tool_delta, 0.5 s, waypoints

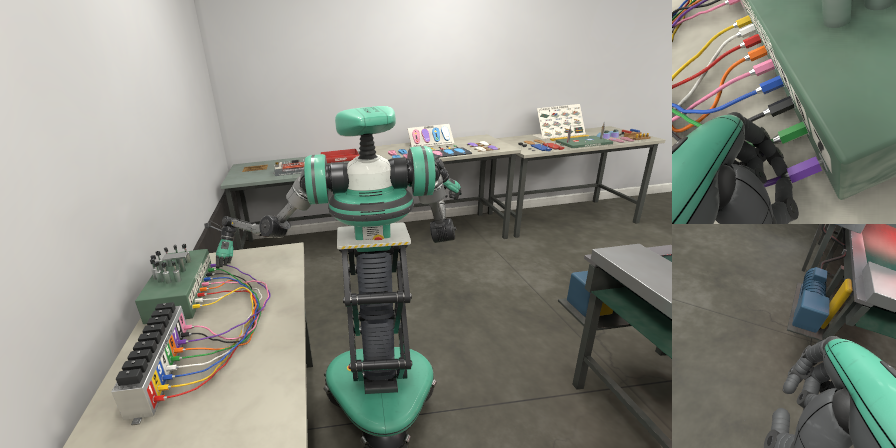R 498 734 1861, -9 94 32, 99 12 -8, 7, tips 18 31 106, 18 63 108, 6 43 74, -10 40 66, -22 39 60. L -651 920 1684, -34 94 7, -8 -11 99, 0, tips 17 -38 106, 19 -54 108, 7 -45 63, -10 -44 55, -22 -42 50. Base. Camera 1766, -4 40 91, 100 9 0

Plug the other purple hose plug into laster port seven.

R500497498500500500501t500500501i500500500m500500500r500500499l500500500 L509501503500500500501t506472478i507527477m500500499r500500500l500500500 B500501501
